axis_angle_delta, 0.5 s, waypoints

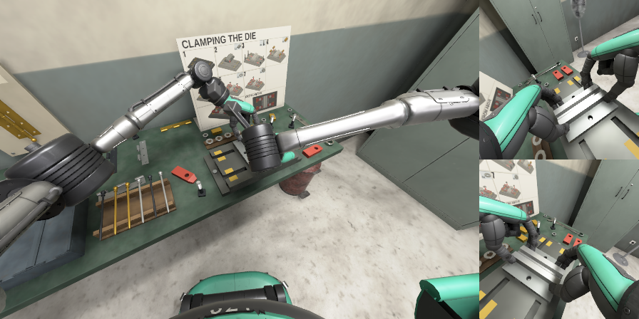R 449 -111 74, 33 15 -93, 53 -84 5, 32, tips 15 22 124, 22 70 126, 5 68 125, -10 43 56, -22 42 51. L 544 -71 73, -27 -12 -95, -24 97 -5, 32, tips 15 -22 125, 24 -71 126, 6 -68 126, -10 -43 55, -22 -42 51. Base. Camera 146 -8 426, 64 -7 -76, -9 -100 1

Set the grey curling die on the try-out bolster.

right position: -0.2 0.0 -0.5; rotation: 0.18 -0.23 0.96 0.3; gripper: 1.7; thumb: 0.3 4.2 -1.8; index: -0.1 -2.5 -0.8; middle: 0.1 -1.8 -0.8; ring: 0.0 0.0 0.0; little: 0.1 -0.1 0.1
left position: -0.1 0.0 -0.4; rotation: -0.08 -0.50 -0.86 0.4; gripper: 1.7; thumb: 0.2 -4.3 -1.9; index: -0.3 2.4 -0.8; middle: -0.1 2.2 -1.0; ring: 0.0 0.1 0.1; little: 0.0 0.0 0.0
base: 0.0 0.0 0.0
